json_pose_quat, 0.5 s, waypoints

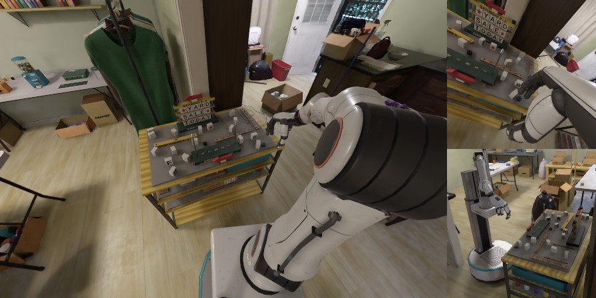R 550 -170 259, -3 7 -100, 99 12 -2, 83, tips 22 15 177, 33 119 178, 9 119 178, -14 57 94, -30 55 85. Base. Head -5 48. Camera 19 148 804, 66 -6 -75, -9 -100 0
{"arm": {"position": [0.550, -0.170, 0.259], "rotation": [0.033, -0.665, -0.746, -0.015], "gripper": 0.083, "thumb": [0.022, 0.015, 0.177], "index": [0.033, 0.119, 0.178], "middle": [0.009, 0.119, 0.178], "ring": [-0.014, 0.057, 0.094], "little": [-0.030, 0.055, 0.085]}, "base": [0.000, 0.000, 0.000], "head": [-0.095, 0.841]}

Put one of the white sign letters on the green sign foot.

{"arm": {"position": [0.656, -0.120, 0.219], "rotation": [0.030, -0.663, -0.747, -0.022], "gripper": 0.077, "index": [0.033, 0.118, 0.178], "middle": [0.009, 0.118, 0.178]}}
